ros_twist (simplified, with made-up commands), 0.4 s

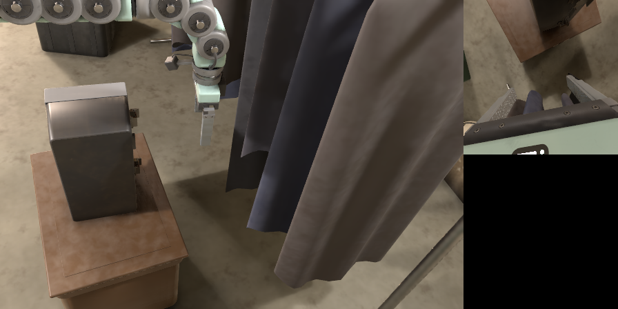R 781 102 804, 0 0 -100, 0 100 0, 110. Base. Camera 637 -660 1536, 20 65 -73, 98 -17 12

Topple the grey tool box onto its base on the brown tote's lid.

twist: {linear: {x: 0.000, y: 0.000, z: 0.000}, angular: {x: 0.00, y: 0.00, z: 0.00}}
gripper: {position: 0.110}
cmd_vel: {linear: {x: -0.045, y: -0.174}, angular: {z: -0.082}}
